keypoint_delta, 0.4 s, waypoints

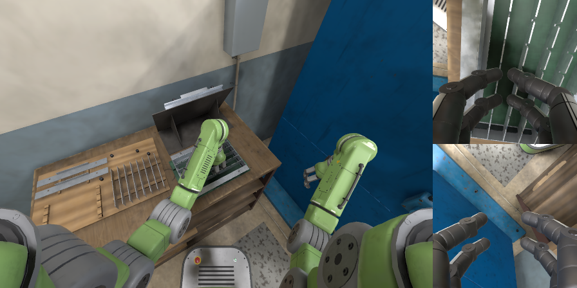R 417 658 287, 0 100 0, -97 0 22, 40, tips 18 -28 146, 18 28 147, -18 28 147, -18 -28 147. L -4 680 375, 0 100 -1, -62 1 78, 5, tips 19 10 146, 18 -11 146, -18 -10 146, -18 10 146. Base. Head 0 53. Camera 765, 0 80 60, 100 0 0

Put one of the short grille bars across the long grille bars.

R499500500505499499497500501t500500500i500500500m500500500r500500500 L412493506489500492511500505t500502501i500499500m500498500r500501500 B500500500
